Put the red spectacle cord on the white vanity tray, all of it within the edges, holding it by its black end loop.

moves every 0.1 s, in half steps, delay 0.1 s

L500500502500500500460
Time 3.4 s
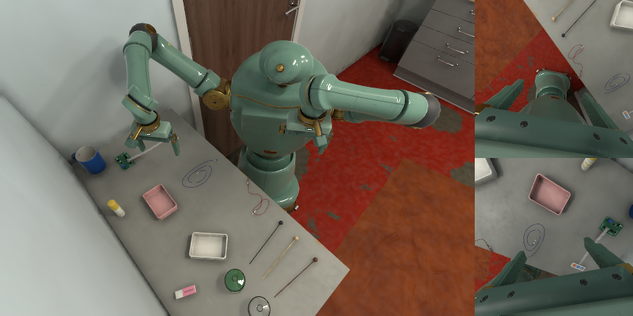C555 R432672380499600500401499515110e421614451 L545654367500600500401500514110e614617371

L493506502500498500460
R500498502 L481516504500498500460
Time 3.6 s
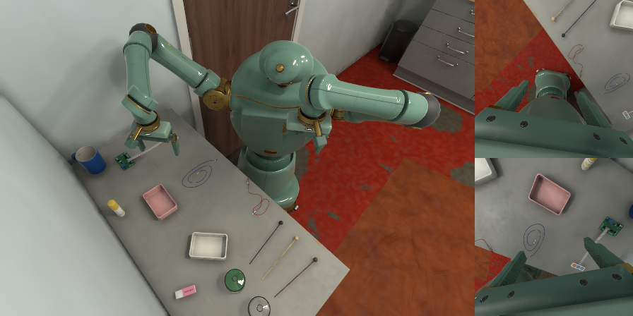C555 R432672379499600500401499515110e421614451 L544654367500600500401500514070e614617371

L459532507500496500460
L438552510500494500463
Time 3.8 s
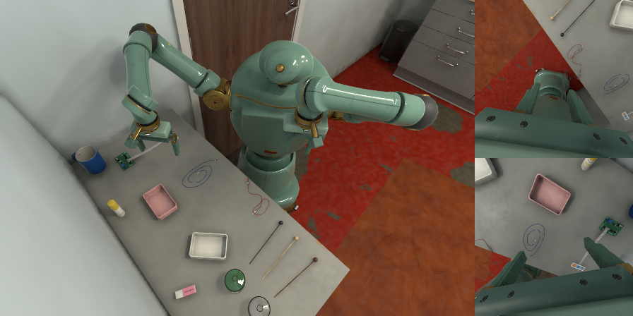C555 R432672380499600500401499515110e421614451 L540657367500600500401500513030e610618369

L425568511500492500500
L421578510500492500500
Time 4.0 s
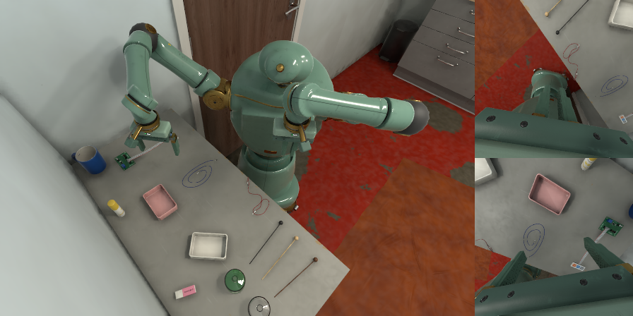C555 R432672380499600500401499515110e421614451 L533664368501600500400501510015e603621366

L423584510500492502500
L427588511500492502500
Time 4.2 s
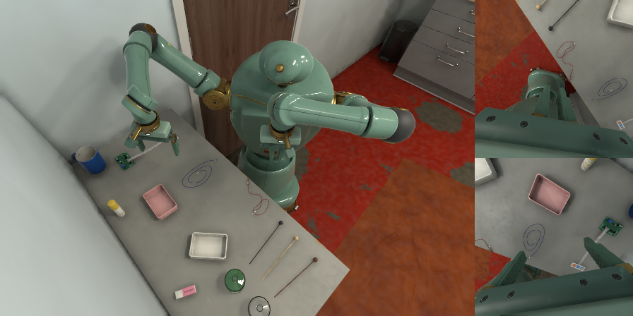C555 R432672380499600500401499515110e421614451 L525673369501600500400501507015e595625363

L436588509500490502500
L443590507500490502500
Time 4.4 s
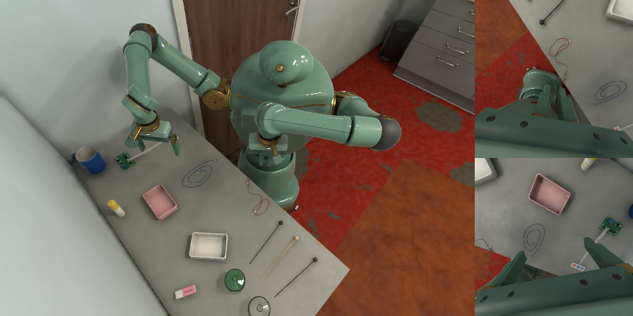C555 R432672380499600500401499515110e421614451 L518682370501600501400501504015e589630361

R502500500 L451590507500492502500
L459588507500492502500
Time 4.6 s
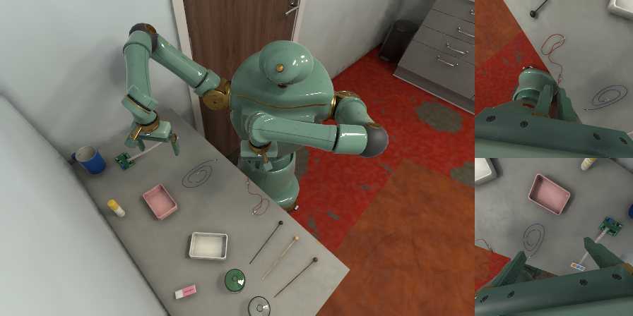C555 R432672380499600500401499515110e421614451 L512692371501600501400501501015e583636359

L468580505500492502500
L477572503498492501500
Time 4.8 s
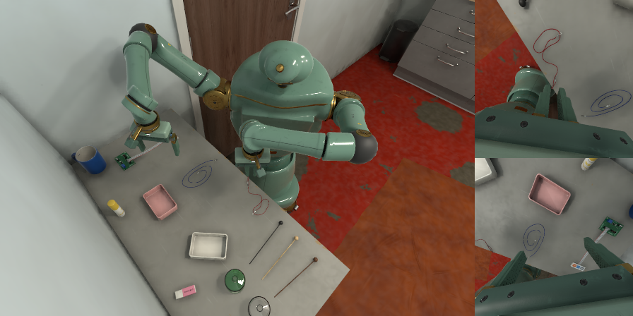C555 R432672379499600500401499515110e421614451 L509700371501600501400501498015e579641358

L485556501498494501500
L491536502500496502500
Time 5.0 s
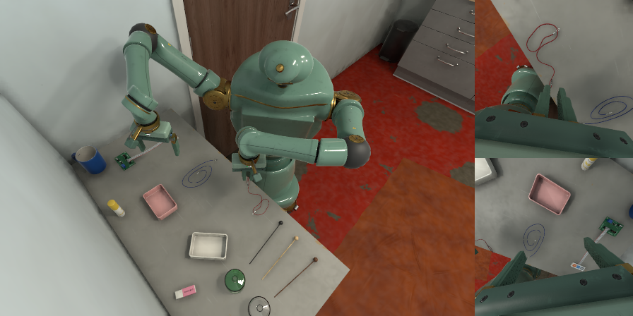C555 R432672379499600500401499515110e421614451 L507707371501600500400501495015e577644357

L496518501
hold
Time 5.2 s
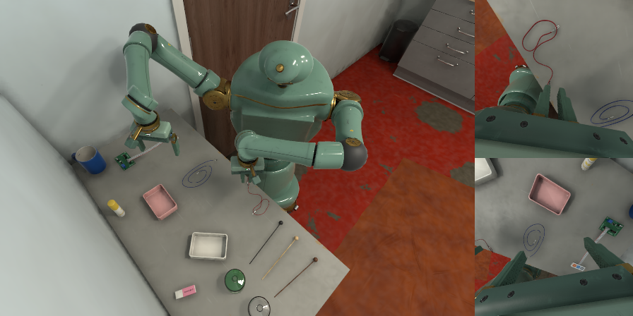C555 R432672379499600500401499515110e421614451 L506709371500600500400500494015e576646357

L500500500
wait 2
L498502500
L493506496
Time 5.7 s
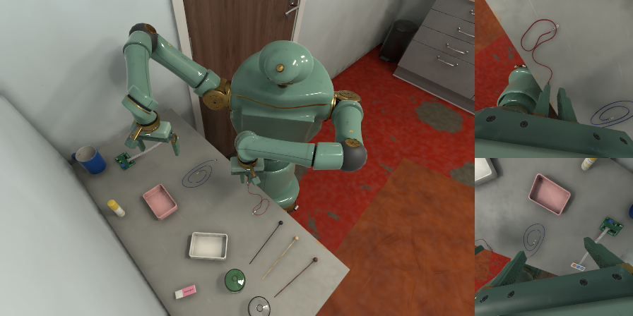C555 R432672379499600500401499515110e421614451 L506709371500600500400500494015e576646357

L488516491
L484528490
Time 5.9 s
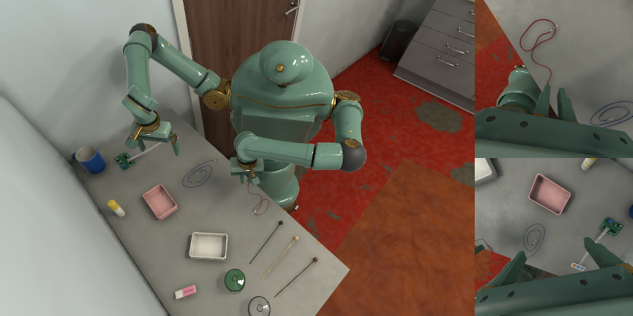C555 R432672380499600500401499515110e421614451 L505710371500600500400500494015e575647357

L485538492
L491544496
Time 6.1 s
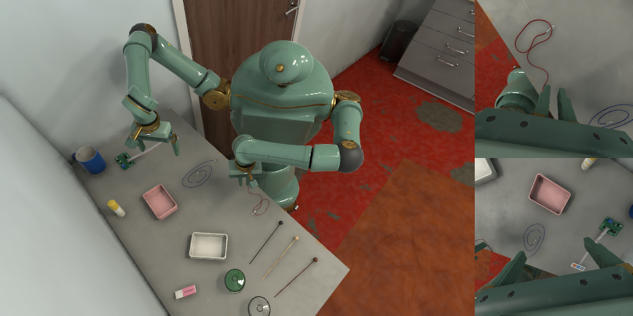C555 R432672379499600500401499515110e421614451 L503714369500600500400500494015e573650357

L495540497
L499532498
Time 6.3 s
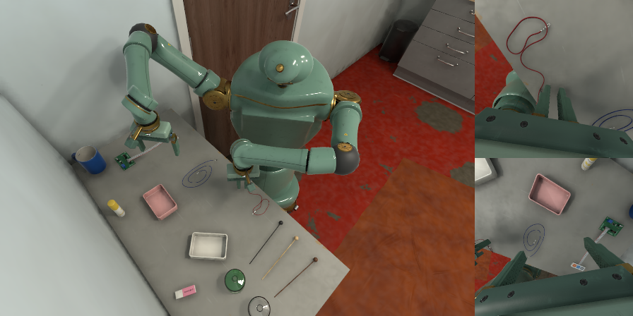C555 R432672380499600500401499515110e421614451 L503719369500600500400500494015e572652356

L500518500
hold
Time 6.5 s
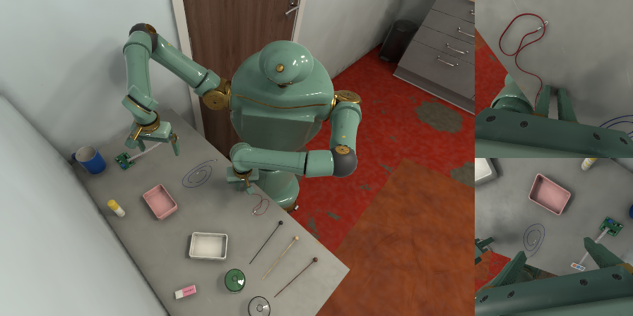C555 R432672379499600500401499515110e421614451 L502721369500600500400500494015e572653356

hold
hold
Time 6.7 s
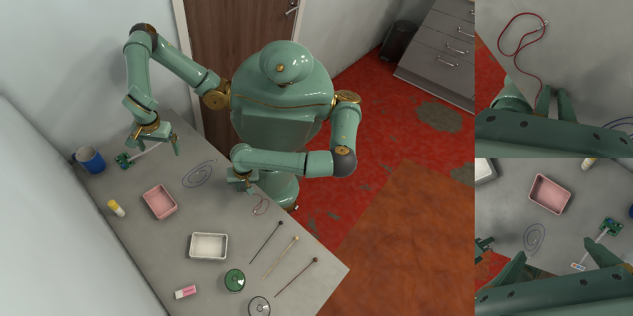C555 R432672380499600500401499515110e421614451 L502721369500600500400500494015e572653356

L504502501
L508502502
L516502502
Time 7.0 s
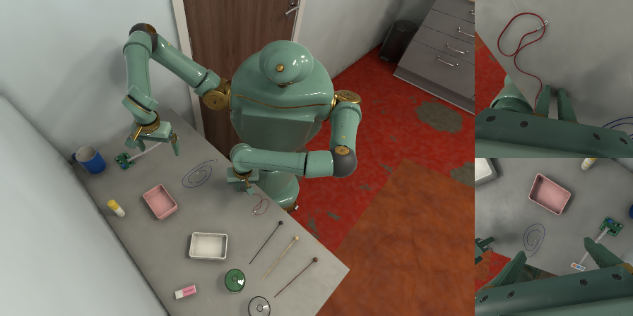C555 R432673380499600500401499515110e421614451 L503721369500600500400500494014e573653356

L522502503
L524502504
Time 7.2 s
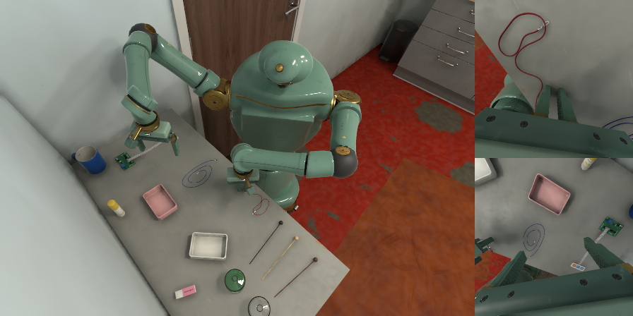C555 R432673380499600500401499515110e421614451 L504721369499600500400499494014e574653355

L524502504
R500498502 L520502503e518504494
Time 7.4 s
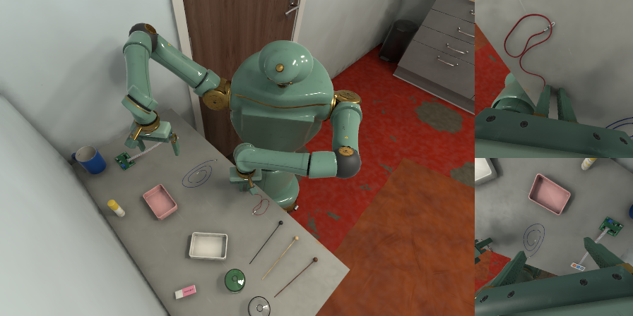C555 R432672379499600500401499515110e421614451 L506721369499600500400499494014e576653355

L516502502e509506496
Le502504499
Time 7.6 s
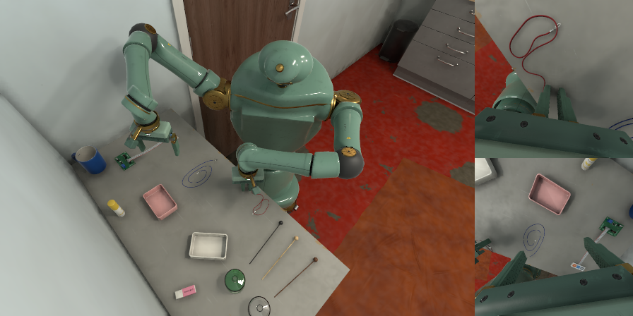C555 R432672380499600500401499515110e421614451 L508721369499600500400499494014e578654354

hold
hold
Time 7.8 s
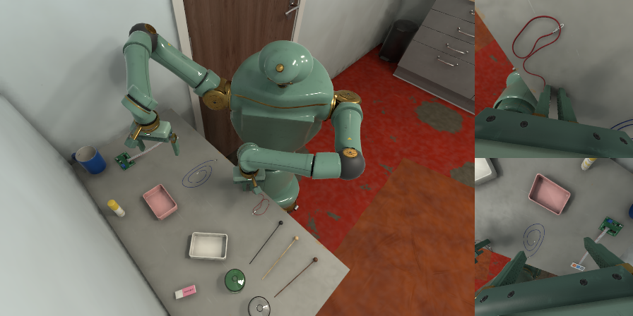C555 R432672380499600500401499515110e421614451 L508721369500600500400500494014e578654354

hold
hold
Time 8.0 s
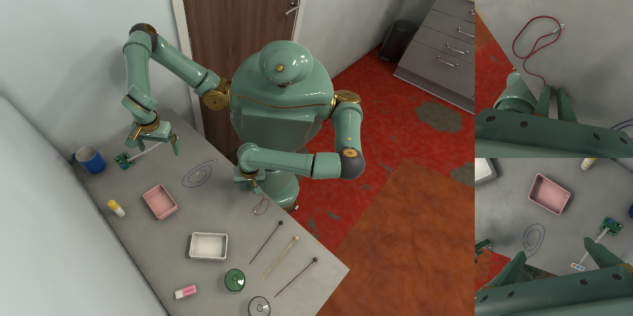C555 R432672380499600500401499515110e421614451 L508721369500600500400500494014e578654354

R502498500
hold
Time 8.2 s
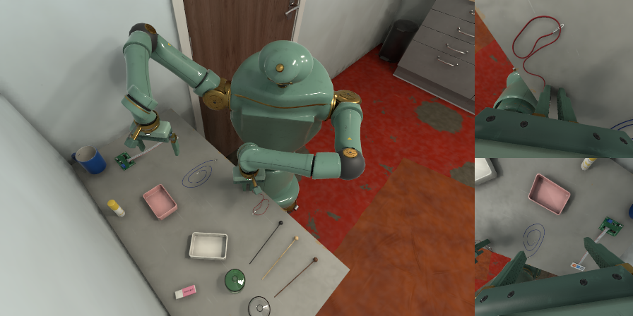C555 R432672380499600500401499515110e421614451 L508721369500600500400500494014e578654354

L503502503
L502502507
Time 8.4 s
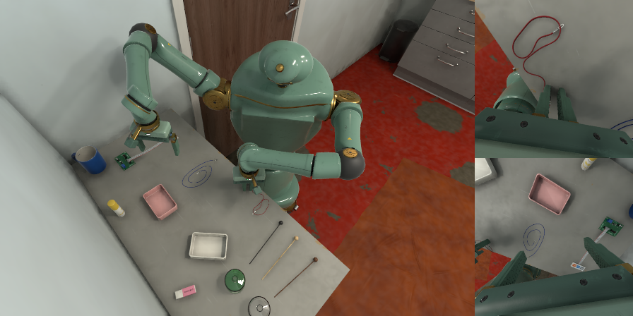C555 R432672380499600500401499515110e421614451 L508721369500600500400500494014e578654354

L503502511
L502502519
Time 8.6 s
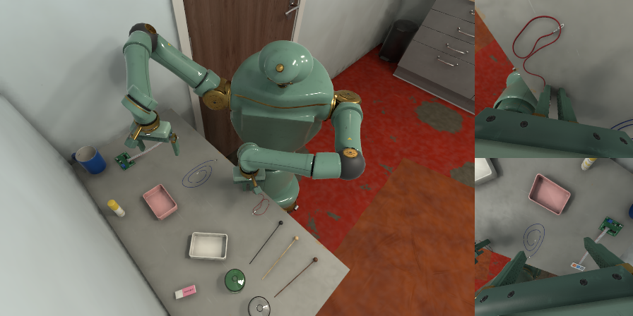C555 R432672379499600500401499515110e421614451 L508721370500600500400500494015e578654354

L501502523
L499502520
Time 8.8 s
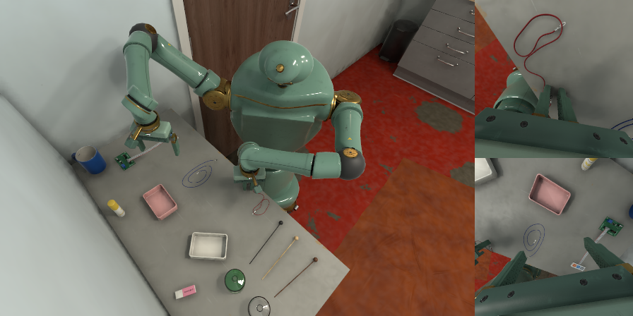C555 R432672379499600500401499515110e421614451 L508721371500600500400500494015e577653355

L499502514
hold
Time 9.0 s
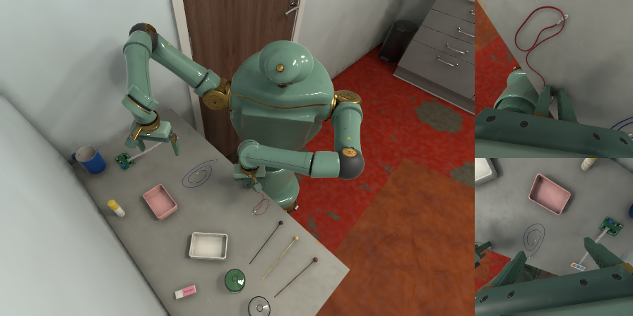C555 R432672380499600500401499515110e421614451 L508721373500600500400500494015e577653355

hold
hold
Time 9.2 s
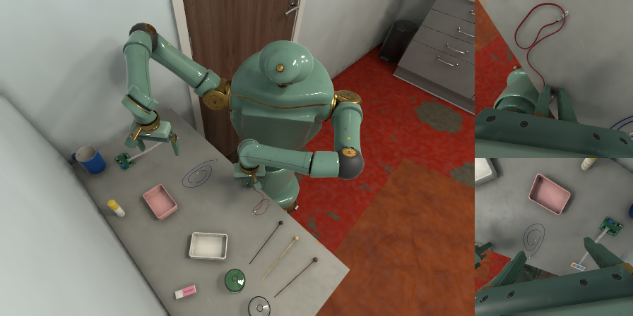C555 R432672380499600500401499515110e421614451 L508721373500600500400500495015e577653355

hold
hold
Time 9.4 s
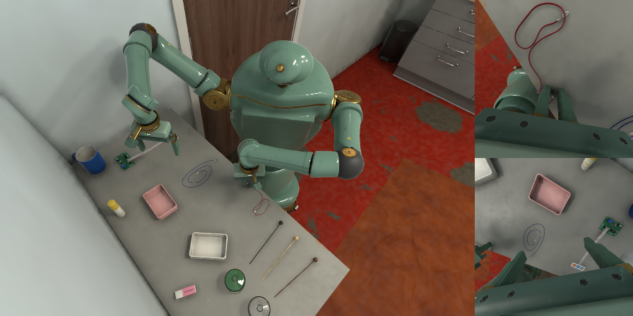C555 R432672380499600500401499515110e421614451 L508721373500600500400500495015e577653355

hold
hold
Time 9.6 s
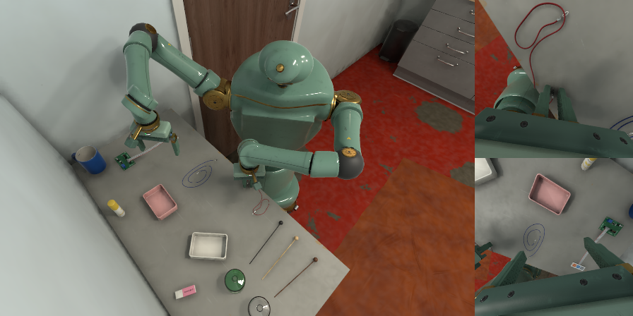C555 R432672380499600500401499515110e421614451 L508721373500600500400500495015e577653355

hold
hold
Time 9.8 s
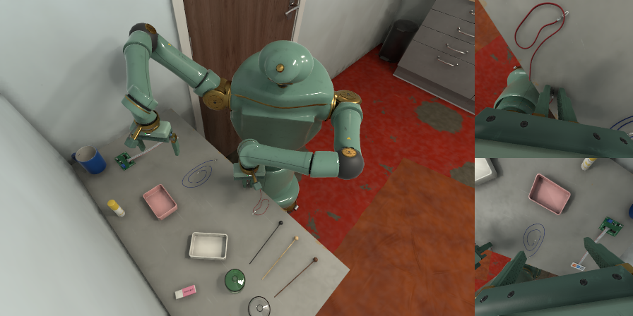C555 R432672380499600500401499515110e421614451 L508721373500600500400500495015e577653355

hold
hold
